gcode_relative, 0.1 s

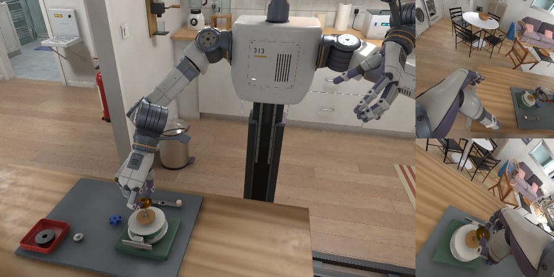R 626 -282 145, 2 0 -100, 99 -17 2, 9, tips 18 30 107, 18 63 108, 6 45 63, -10 43 56, -22 41 51. L 478 176 425, 10 -73 -67, -94 -30 18, 96, tips 15 12 123, 21 -106 124, 4 -106 125, -13 -107 122, -28 -104 102. Base. Camera 1140 15 702, -82 -20 -54, -22 97 -1

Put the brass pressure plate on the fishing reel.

T1 G91 G1 X-0.4 Y-0.5 Z-3.5 A0.0 B0.0 C0.0 S0.0
